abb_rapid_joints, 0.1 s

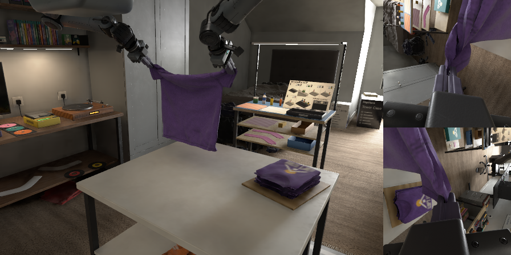R joints 81 70 -118 135 -10 -61 18, 460 -255 493, 77 0 -64, 64 0 77, 4. L joints 50 60 -81 134 -24 -72 19, 460 192 493, 77 0 -64, -64 0 -77, 3. Torso joints 784. Base. Camera -499 -773 577, 77 57 -29, 60 -80 1
T_ROB_R: MoveAbsJ [80.9,69.9,-117.6,134.6,-9.8,-61.3,17.9], vmax, fine, tool0;
T_ROB_R: g_MoveTo 3.7;
T_ROB_L: MoveAbsJ [49.7,60.0,-81.0,133.5,-24.5,-72.1,19.0], vmax, fine, tool0;
T_ROB_L: g_MoveTo 3.4;
Set_torso [784.1];
Set_base [0.0,0.0,0.0];

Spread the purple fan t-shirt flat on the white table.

T_ROB_R: MoveAbsJ [82.4,70.5,-114.8,136.2,-18.6,-61.4,24.7], vmax, fine, tool0;
T_ROB_R: g_MoveTo 0.0;
T_ROB_L: MoveAbsJ [41.7,57.7,-65.7,134.8,-44.8,-72.6,30.5], vmax, fine, tool0;
T_ROB_L: g_MoveTo 0.0;
